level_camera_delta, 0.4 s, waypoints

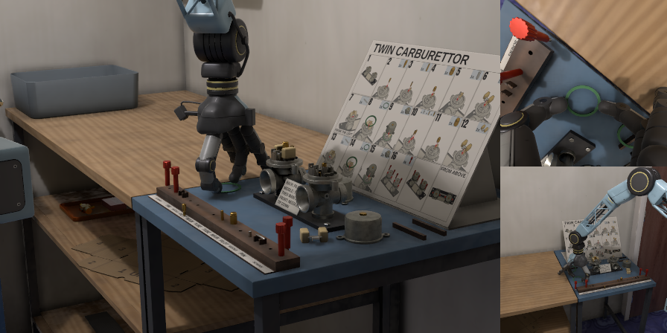R -58 420 1553, 0 100 -1, 45 1 89, 50, tips 0 -39 161, 30 122 160, 0 35 161, -30 122 160. Base. Camera 1232, -1 24 97, 100 3 0

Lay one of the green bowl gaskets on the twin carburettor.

R500481500500500500485t500507497i500487510m500492496r500487510 B500500500
